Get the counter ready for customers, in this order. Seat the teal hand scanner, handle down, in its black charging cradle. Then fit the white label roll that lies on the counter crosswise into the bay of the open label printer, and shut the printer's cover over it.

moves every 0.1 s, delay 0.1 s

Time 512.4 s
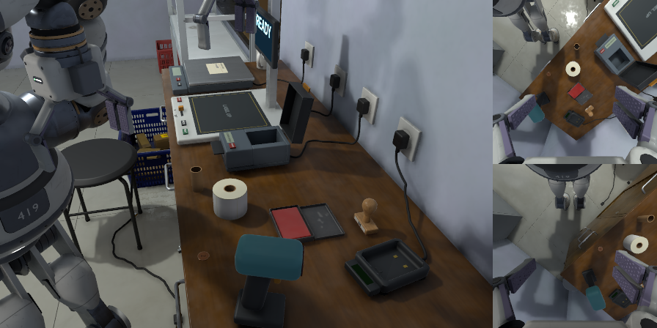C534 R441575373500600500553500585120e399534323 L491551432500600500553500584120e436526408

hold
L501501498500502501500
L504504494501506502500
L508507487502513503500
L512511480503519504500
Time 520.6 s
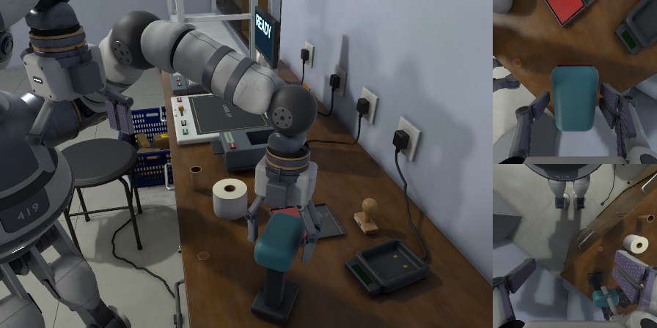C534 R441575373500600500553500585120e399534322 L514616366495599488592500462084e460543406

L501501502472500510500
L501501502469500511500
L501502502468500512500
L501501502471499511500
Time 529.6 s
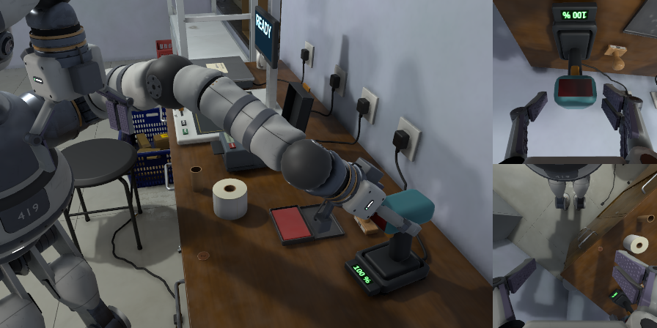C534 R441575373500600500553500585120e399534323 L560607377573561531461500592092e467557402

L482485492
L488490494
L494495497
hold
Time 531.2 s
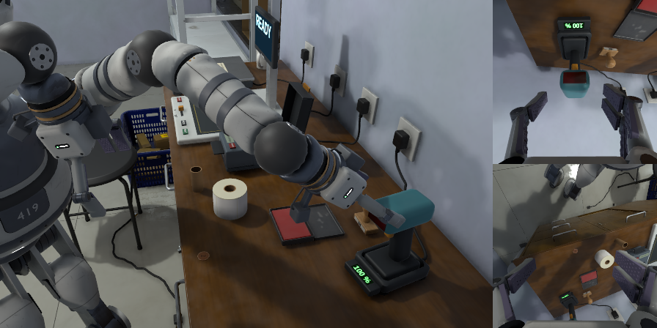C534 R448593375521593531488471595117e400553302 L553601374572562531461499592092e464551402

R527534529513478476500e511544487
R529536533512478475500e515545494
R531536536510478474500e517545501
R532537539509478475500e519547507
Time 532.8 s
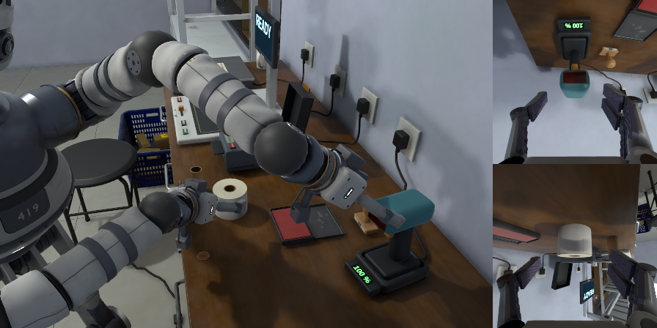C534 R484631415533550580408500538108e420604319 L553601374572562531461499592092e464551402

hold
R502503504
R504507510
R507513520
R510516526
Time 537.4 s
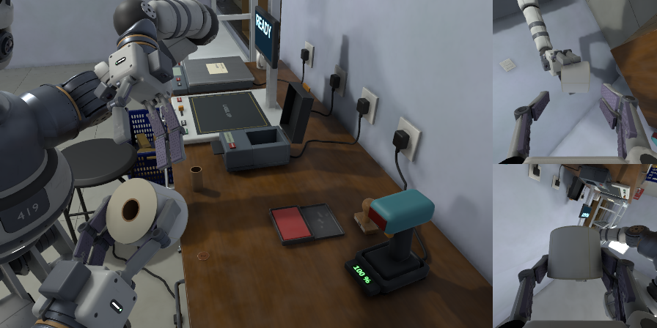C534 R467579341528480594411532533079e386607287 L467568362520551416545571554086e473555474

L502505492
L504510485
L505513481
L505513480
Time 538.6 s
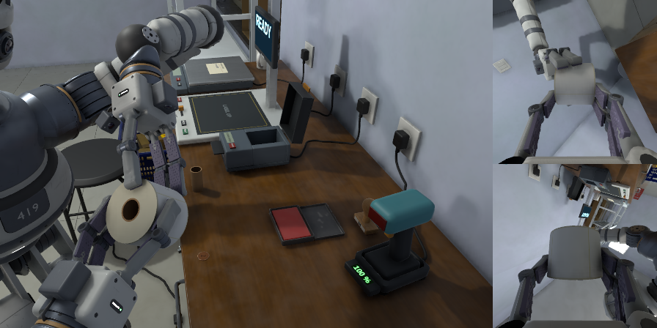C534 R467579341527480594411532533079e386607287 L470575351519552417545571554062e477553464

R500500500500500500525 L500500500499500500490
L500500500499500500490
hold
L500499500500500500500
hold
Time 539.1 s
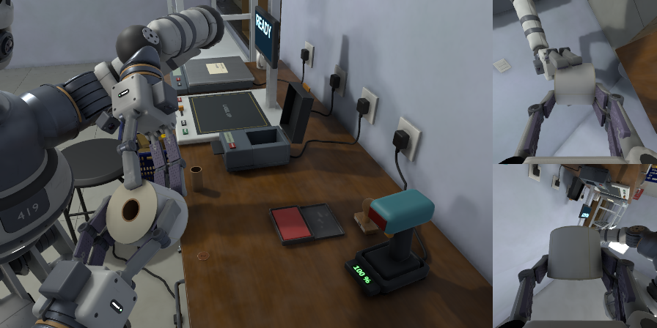C534 R467579341527481594411532533088e386607287 L470575351519551416545571554062e477554464

hold
hold
R499501496
R498502491
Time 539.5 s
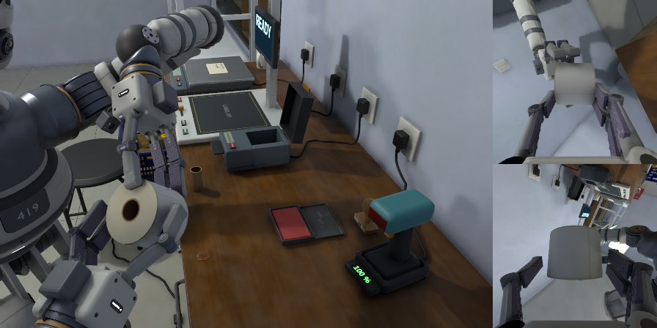C534 R467579341527480594411532533104e386607287 L470575351519552416545571554062e477553464

R495504483
R494505477 L500500501
R493505472 L502501507
R493505473 L505503515501499500500
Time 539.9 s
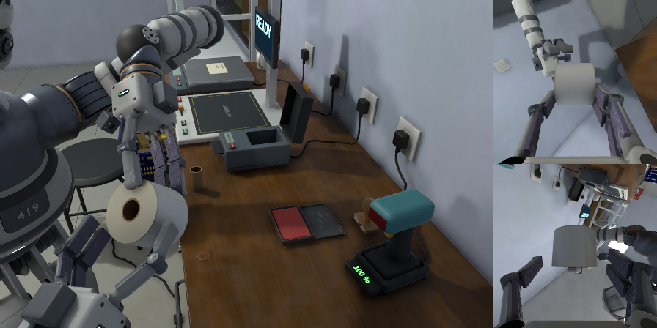C534 R465581332528480594411532533104e383607286 L470575352519551416545571554062e477554465

R494504479 L509506528503498500500
R496503486 L513508539504497500500
L516511550505496500500
R500500498 L519513557506495501500
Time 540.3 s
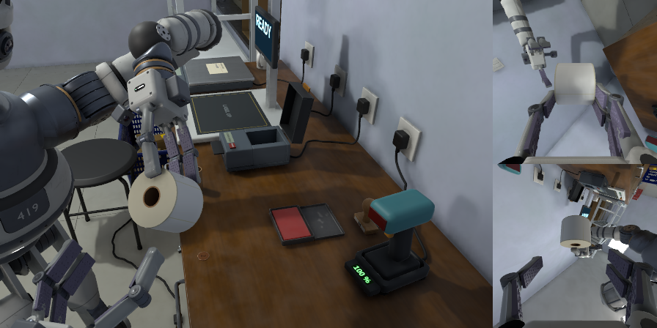C534 R463583326528480594411532533104e382606285 L475578366522555420543568559062e474560477

L520515562508494501500
L520516563509494501500
L519516563509493501500
L519516563509492501500
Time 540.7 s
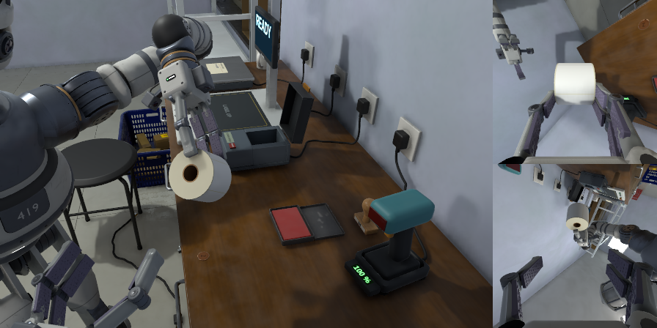C534 R463582326527480594411532533104e382606285 L484584390528563428538562569062e465573494

L519516563510491502500
L518516563511491502500
L517516563512490502500
L518517564512489502500
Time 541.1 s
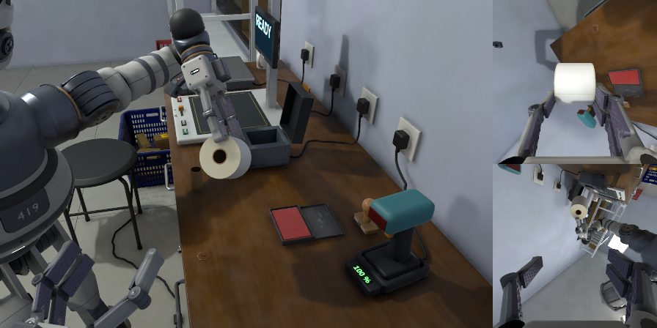C534 R463582326527480594411532533104e382606285 L492591415535573441528552581062e456585504

L517518564513489503500e480518512
L517518564513488503500e481514510
L516517564514488503500e483511508
L515518565514487503500
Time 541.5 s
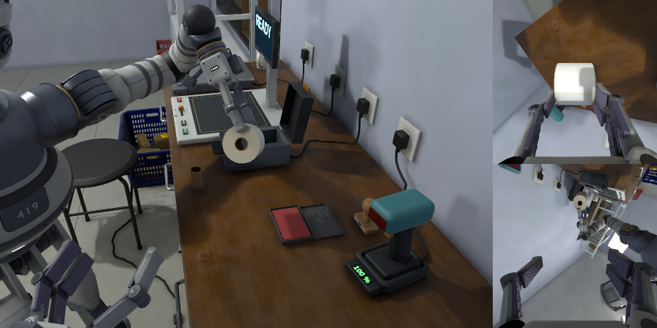C534 R463583326528480594411531533104e382606285 L499598439540582460513538591062e448592508

L515516565514487502500
L514517564515486502500
L514518565516486503500
L514517564516486503500
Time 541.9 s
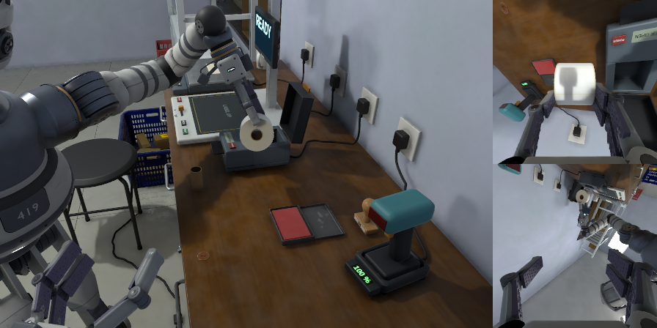C534 R463582326528480594411532533104e382606285 L506605464542589483496520598062e443595510

L513516559515487502500
L510513550513489502500
L507509537510492501500
L505506525507494501500
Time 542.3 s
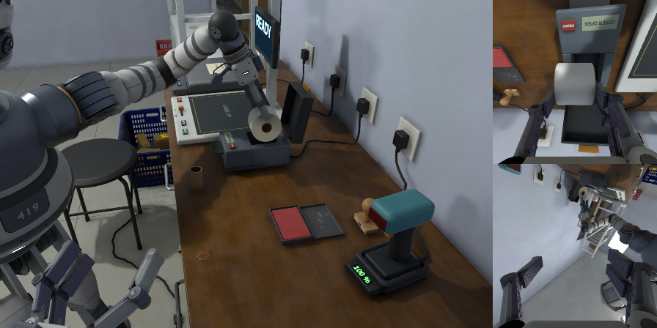C534 R463582326528480594411532533104e382606285 L511610484541591504482504598062e440596511

L503503513
hold
hold
hold
hold
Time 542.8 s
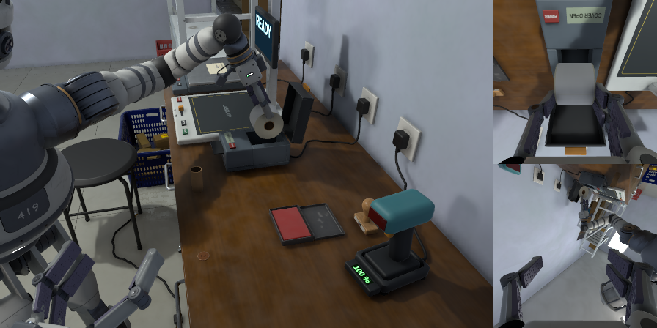C534 R463582326528480594411532533104e382606285 L512611487541591508479500598062e440596511

hold
L500498500
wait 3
L499502499
L498505499
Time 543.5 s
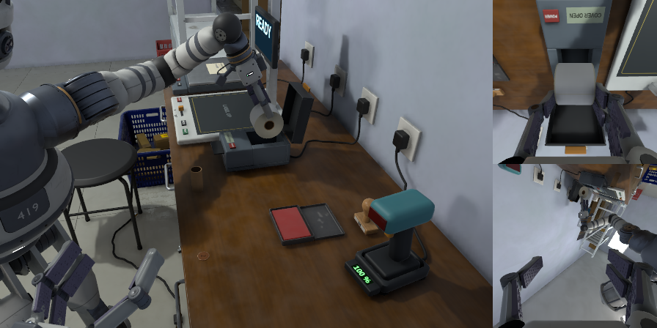C534 R463582326527480594411532533104e382606285 L512611487541591508479500598062e440596511

L497512499
L498518499
L498524499
L499526500
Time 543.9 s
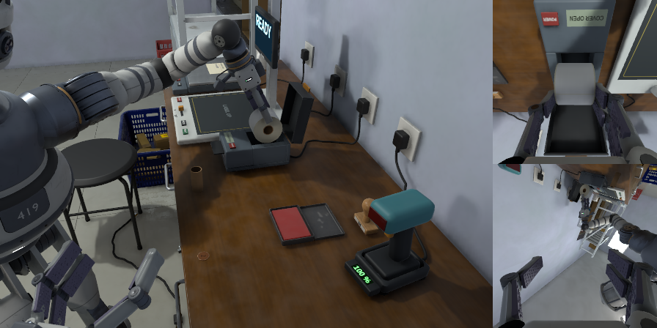C534 R463582326528480594411532533104e382606285 L511617487541591509479500598062e437598512

L499524500
L499519500
L499512500
L500507500500500500514
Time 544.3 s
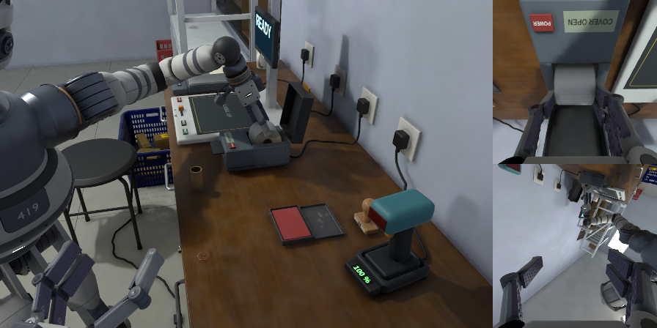C534 R463582326528480594411532533104e382606285 L511626487541591509479500598062e433600513

L500503500
hold
hold
hold
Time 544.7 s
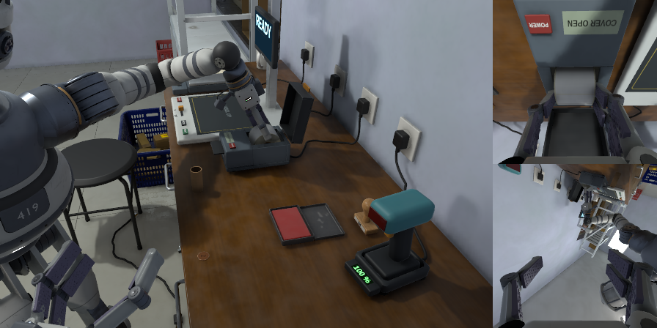C534 R463582326528480594411532533104e382606285 L511627487541591509479500598075e433601513

hold
L500499500500500500540
L500494500500500500540
L501488500501500499534
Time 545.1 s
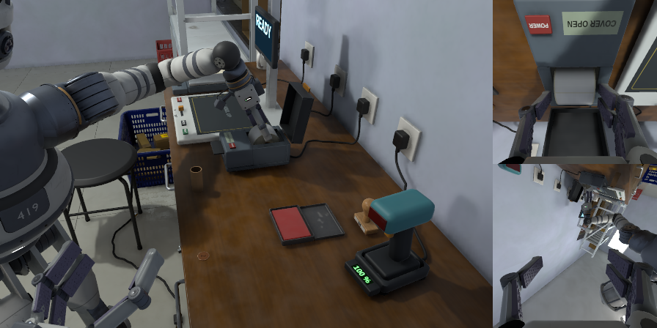C534 R463582326528480594411532533104e382606285 L511627487541591509479500598097e433600513

L506480501502500496500
L511472503502500491500
L519465505504500485500
L526461507505500479500
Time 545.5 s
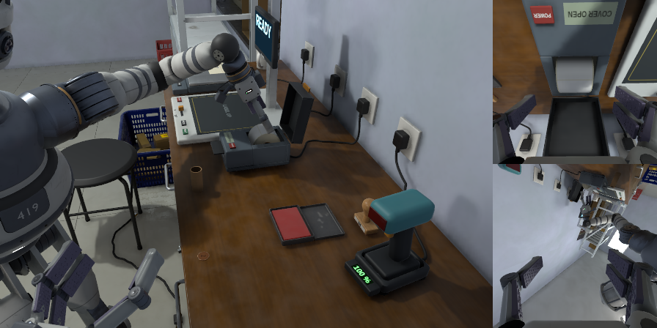C534 R463582326527480594411532533104e382606285 L514618488548587510479500598120e435599512

L531461508506500475500
L530466508506500475500
L525473507506499479500
L518481505504499484500
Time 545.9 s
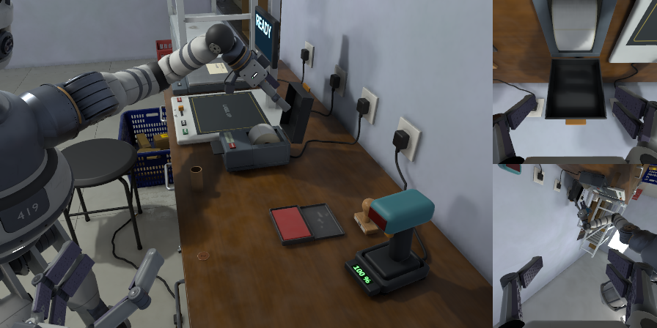C534 R463582326527480594411532533104e382606285 L525604490572567516479500598120e435600512

L510489502502500490500
L504496501501500495500
L501499500
hold
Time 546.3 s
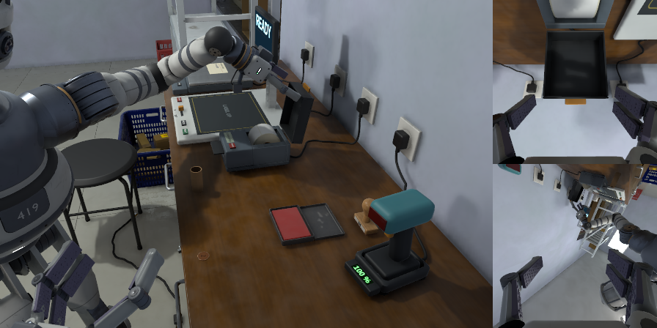C534 R463582326527480594411532533104e382606285 L529600491580558518478500598120e434601512

hold
hold
hold
L500501501
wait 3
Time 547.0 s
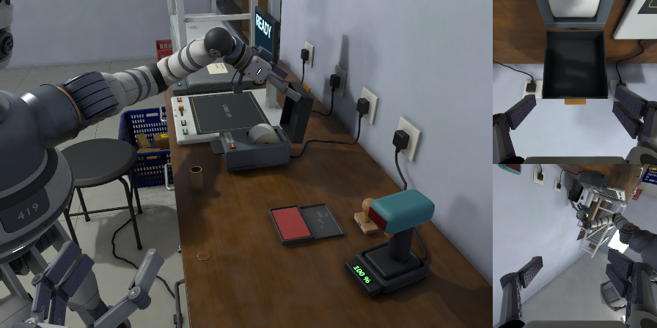C534 R463582326528480594411532533104e382606285 L529600491580558518478500598120e434601512

L501501500
L503503501
L506506502
L508508502
L511510503
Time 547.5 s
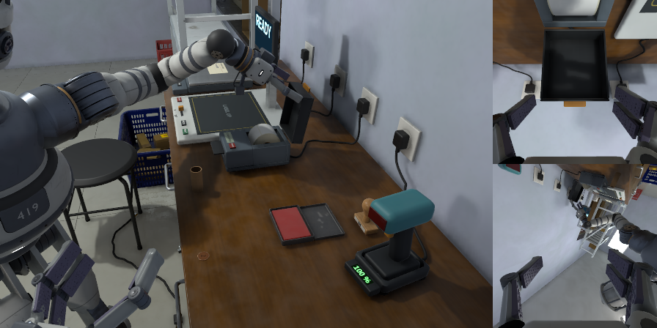C534 R463582326528480594411532533104e382606285 L531602492579558518478500598120e434601512

L513510503
L513510503
L512508503
L509507503
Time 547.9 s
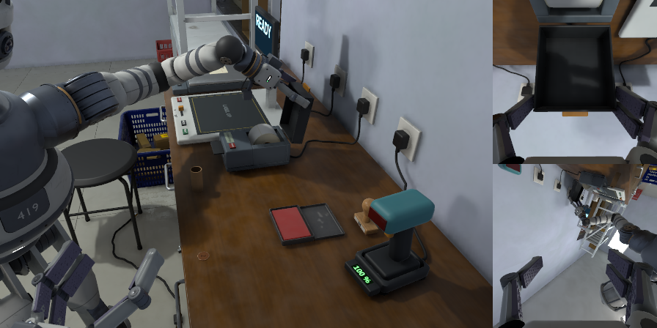C534 R463582326528480594411532533104e382606285 L536606493579558518478500598120e436600512

L506504502
L503502501
hold
hold
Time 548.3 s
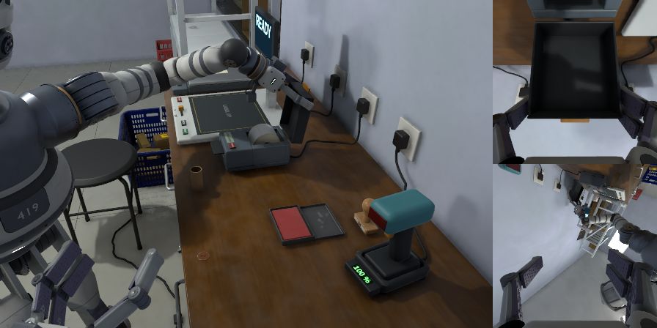C534 R463582326528480594411532533104e382606285 L538607493580558518478500598120e437600512

L500500500500500500491
hold
hold
hold
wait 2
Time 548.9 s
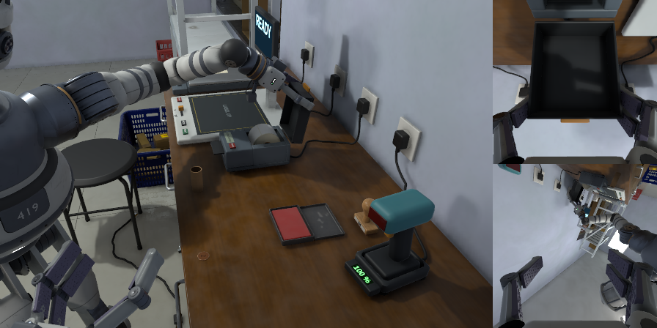C534 R463582326527480594411532533104e382606285 L538607493580558518478500598116e437600512

hold
L500500500500500500494
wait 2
L496499499500500501500
L492497497500500502500
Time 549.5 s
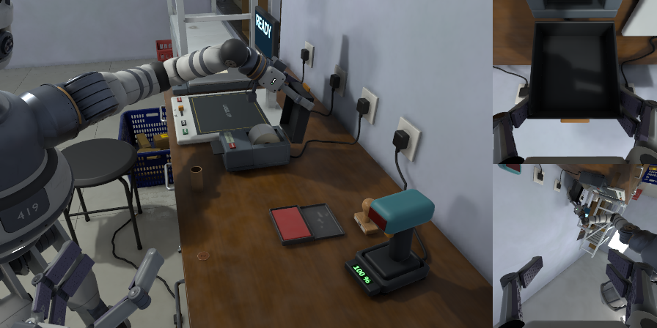C534 R463582326527480594411532533104e382606285 L538607493580558518478500598116e436600512

L484496495499500504500
L478496494499501506500
L472498492498501508500
L468501491497501509500
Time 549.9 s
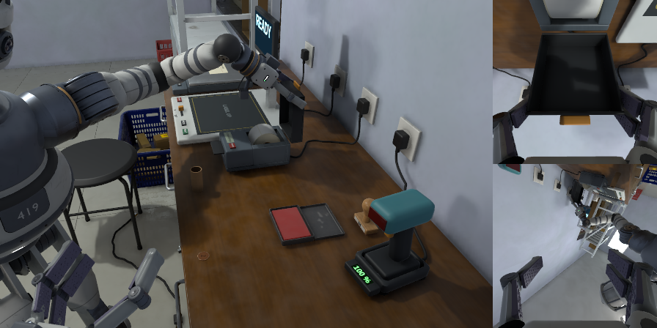C534 R463582326527480594411532533104e382606285 L530605491576563518478500597116e435600512

L467505491497501509500
L467509491497501510500
L468513492497501510500
L470516492497501510490
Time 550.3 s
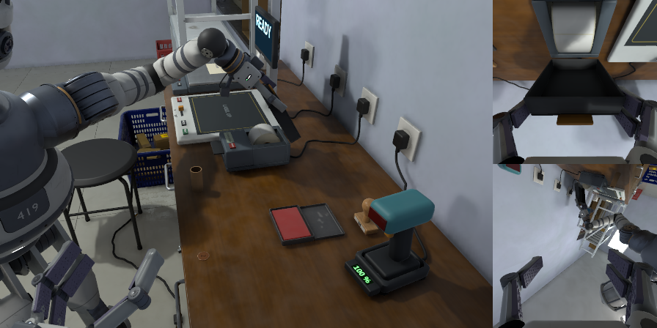C534 R463583326527480594411532533104e382606285 L517608488568571516478500597116e431602513

L474519493497501509500
L478520494497501508500
L481520495498501507500
L484520496498501507500
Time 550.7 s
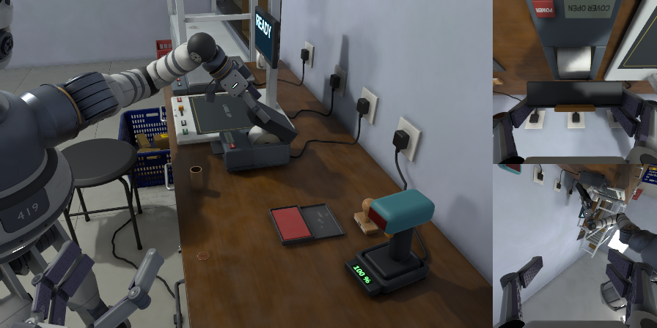C534 R463582326527480594411532533104e382606285 L507615486561578515477499597116e426604513

L488519497497501506500
L490518498497501506500
L493516498497502505500
L494514499498501504500
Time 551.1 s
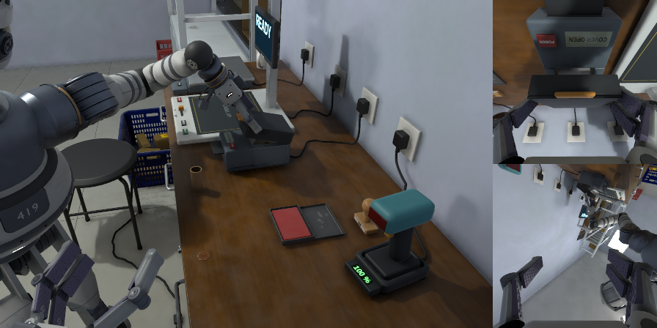C534 R463582326527480594411532533104e382606285 L503622485556582513478500598116e423605513

L496512499498501504500
L497512500
L498511500499501503500
L498510500
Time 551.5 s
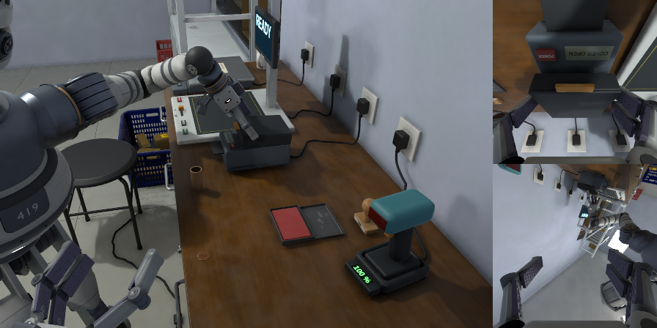C534 R463582326528480594411532533104e382606285 L502626485553584512478500598116e421606513

L499510500
L499511500499500503500
L500511500
L500510500
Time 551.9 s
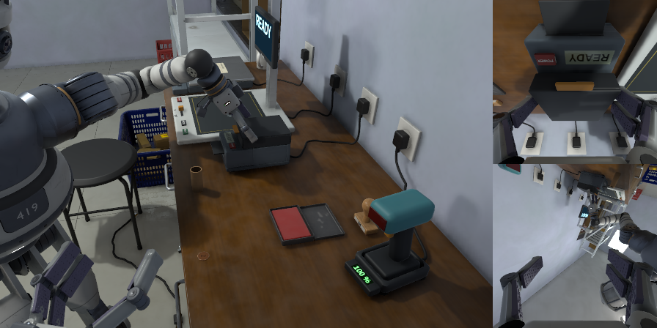C534 R463583326528480594411532533104e382606285 L501627485552584512478500598116e421606513

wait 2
L501504501500500501504
L502500501500500500510
hold
L502499501
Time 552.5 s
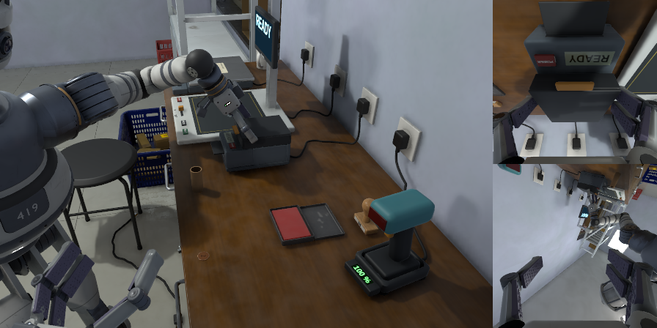C534 R463583326528480594411532533104e382606285 L501627485552584512478500598118e421606514

hold
hold
L498496499
L495491499
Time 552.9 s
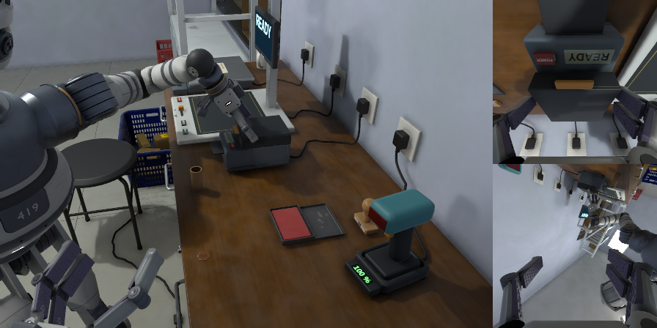C534 R463582326527480594411532533104e382606285 L502627485552584512478500598120e421606514

L491482498
L488474497
L484467496500500501500e506489503
L482464495e505481505
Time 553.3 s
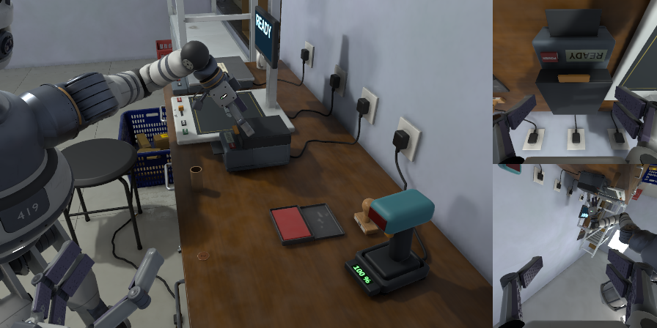C534 R463582326527480594411532533104e382606285 L498619484553584512478500598120e422604514

Re500501500 L482465495e502476505
L485469495e500475504
L489478497e498480503
L493486498e499488502
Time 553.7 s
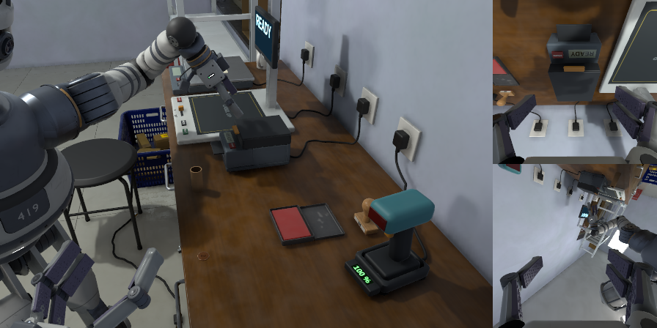C534 R463582326527480594411532533104e382607285 L491606483552585512478500598120e423595515

L496493499
hold
L500500500
hold
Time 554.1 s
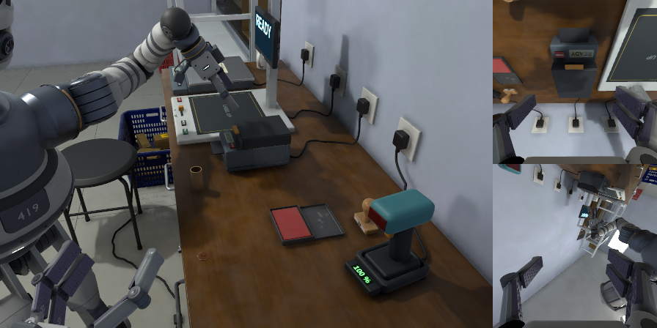C534 R463582326527480594411532533104e382606285 L489603482552585512478500598120e423594516

hold
hold
hold
hold
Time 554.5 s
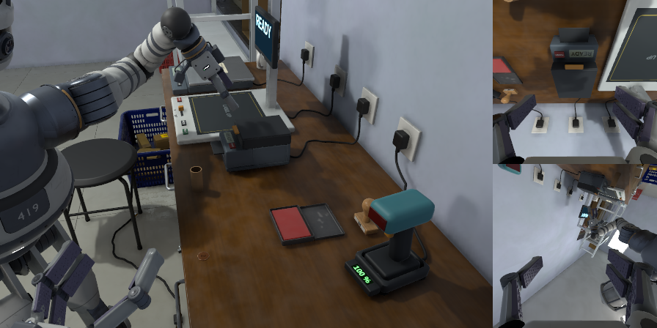C534 R463582326527480594411532533104e382606285 L490603482552585512478500598120e423594516

hold
hold
hold
hold
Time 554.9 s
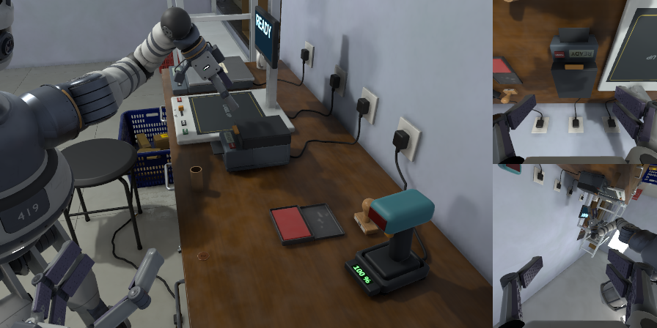C534 R463582326527480594411532533104e382606285 L490603482552585512478500598120e423594516

done
